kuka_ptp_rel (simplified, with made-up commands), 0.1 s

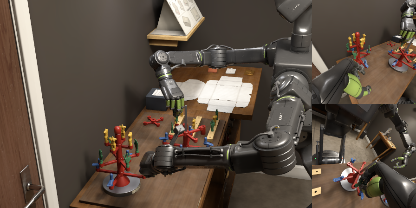R joints 76 17 -70 69 109 -96 -82, 466 -24 190, 0 0 -100, -71 70 0, 1, tips 15 38 124, 23 55 125, 5 52 125, -10 42 56, -21 41 51. L joints 42 87 -58 97 136 -48 -21, 414 352 165, -19 -58 -79, -95 31 0, 23, tips 15 -20 125, 15 -73 125, 7 -43 74, -10 -41 66, -22 -39 60. Torso joints 450. Base. Camera 82 1457 926, 27 -87 -42, -96 -29 -3

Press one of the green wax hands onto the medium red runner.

R: PTP_REL {A1 -0.03, A2 -0.47, A3 -0.11, A4 -0.38, A5 -0.25, A6 -0.88, A7 -2.31}
R: GRIP(0.0)
L: GRIP(22.9)
